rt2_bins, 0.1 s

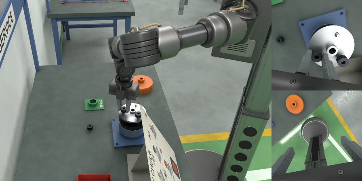R 299 -101 410, 0 0 -100, 0 -100 0, 110. L 425 365 143, 0 0 -100, -100 5 0, 25. Base. Camera 130 1256 957, 21 -76 -61, -96 -29 3

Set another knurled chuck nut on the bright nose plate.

0 128 128 128 128 128 128 0 127 129 128 128 128 90 166 128 128 128
